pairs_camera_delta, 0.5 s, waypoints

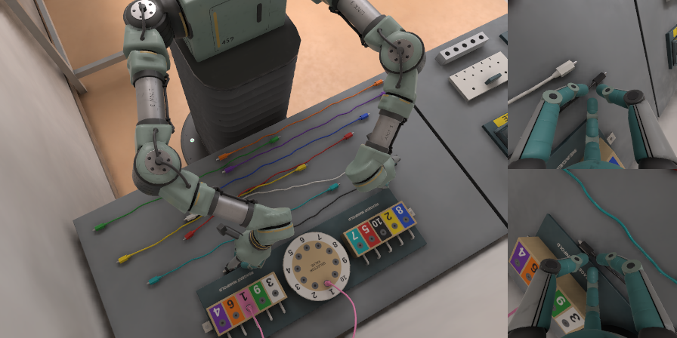R -40 250 989, -36 54 76, 69 -39 61, 16, tips 0 -16 147, 13 8 147, -14 8 147. L 389 0 1085, 51 -4 86, 66 -62 -42, 16, tips 0 16 147, 14 -8 147, -14 -8 147. Base. Camera 1868, 0 -35 -94

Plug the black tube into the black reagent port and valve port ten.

R: position x=-8 y=+17 z=+11 rotation rx=-8.3 ry=-3.1 rz=+18.9 grip=-1 index index_x=+0 index_y=+0 index_z=+0 middle middle_x=+0 middle_y=+0 middle_z=+1 | L: position x=+0 y=+0 z=+0 grip=-1 thumb thumb_x=+0 thumb_y=-1 thumb_z=+0 index index_x=+0 index_y=+0 index_z=+1 middle middle_x=+0 middle_y=+0 middle_z=+0 | base forward=+0 left=+0 turn_left=+0.0
